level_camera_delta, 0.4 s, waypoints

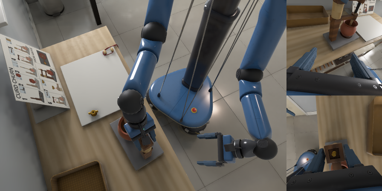R -3 775 182, 20 92 -33, -85 0 -52, 54. L 218 842 166, -82 57 10, 12 1 99, 94. Base. Camera 1054, -1 90 44, 100 2 0

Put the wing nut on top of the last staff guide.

R494462501494495505500 L500500500
